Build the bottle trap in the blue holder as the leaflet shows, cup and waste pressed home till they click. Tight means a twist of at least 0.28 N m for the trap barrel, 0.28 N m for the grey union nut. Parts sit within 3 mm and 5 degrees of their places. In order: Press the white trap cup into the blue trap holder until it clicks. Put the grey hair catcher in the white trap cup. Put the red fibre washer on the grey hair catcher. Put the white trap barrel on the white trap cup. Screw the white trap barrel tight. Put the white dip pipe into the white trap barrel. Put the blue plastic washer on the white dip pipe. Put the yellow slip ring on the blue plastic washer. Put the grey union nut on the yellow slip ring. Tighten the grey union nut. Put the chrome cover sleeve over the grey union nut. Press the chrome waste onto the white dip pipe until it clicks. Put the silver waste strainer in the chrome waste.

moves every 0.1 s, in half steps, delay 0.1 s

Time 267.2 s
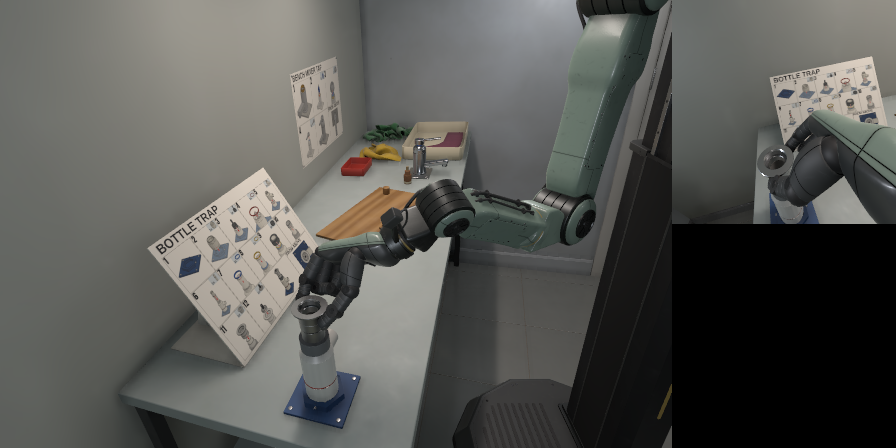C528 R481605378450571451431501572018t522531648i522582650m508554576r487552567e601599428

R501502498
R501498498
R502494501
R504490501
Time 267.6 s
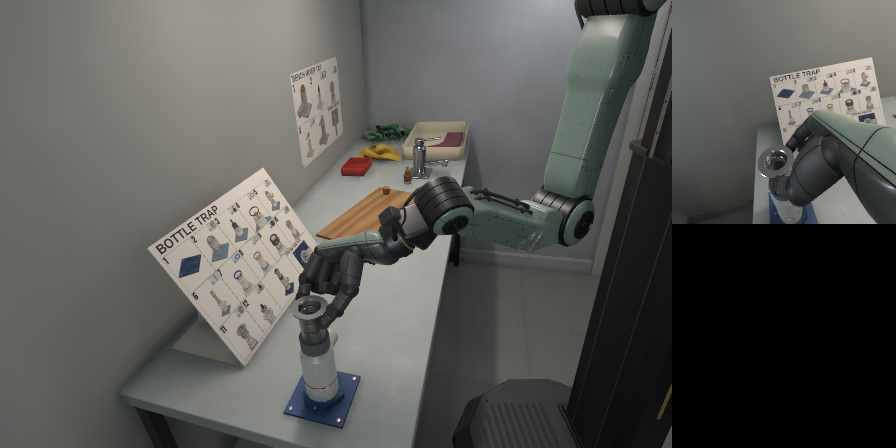C528 R481605378451572452431501573018t520531648i521582650m508554576r487552567e601599428

hold
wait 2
R502496501t502517495i502481495
R500498500t500499500i500499500
R500500500i500501500
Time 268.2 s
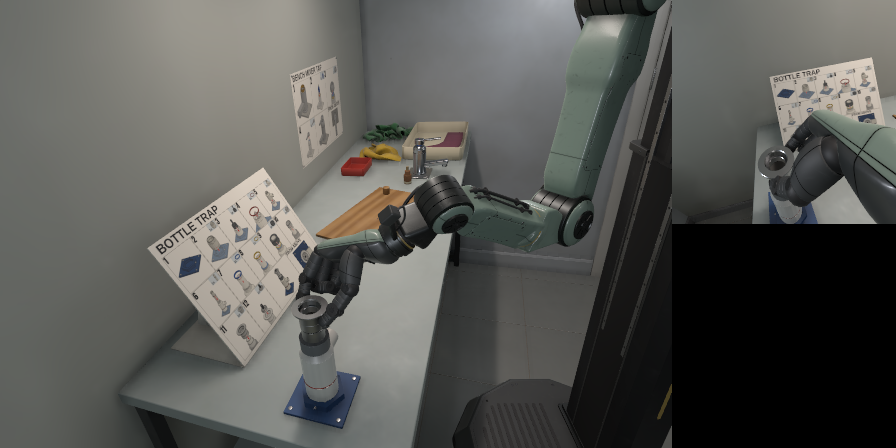C528 R481605378451573452431501572018t519531648i520583650m508554576r487552567e601598428

hold
Rt501500500
Rt500499500i500500499
Rt500495500i500504500m500500501r500500501
Rt500490500i500508500m500499506r500498506
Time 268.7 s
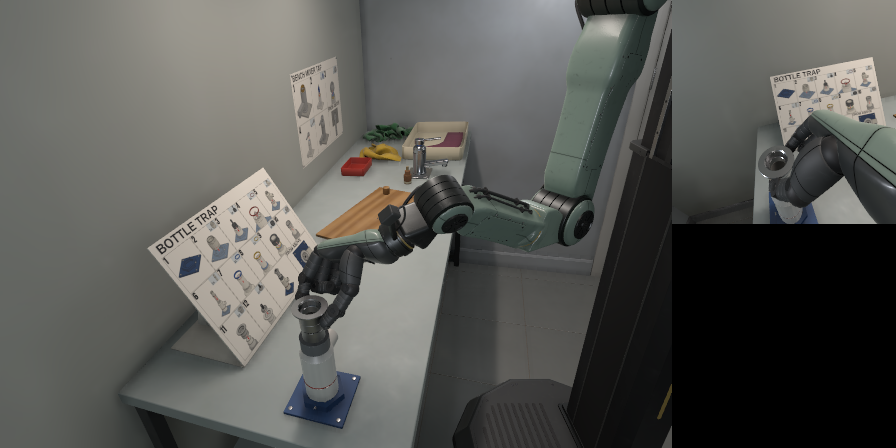C528 R481605378451572452431502572021t519529649i520585650m508554576r487552567e601598428

Rt500489500i499511500m500500507r500497508
R502498501t500490500i499510500m500500507r500498508
R503492503t500493500m500500507r500499506
R506484506i500502500m500499506
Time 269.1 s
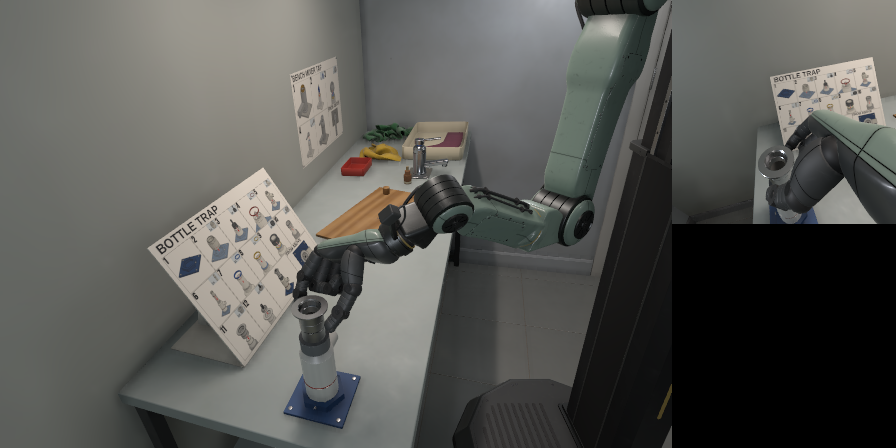C528 R481605378451572452431502572039t519517649i520597650m508553583r487549575e601598428

R511468512r500500502
R514456515
R515460513
R512468510
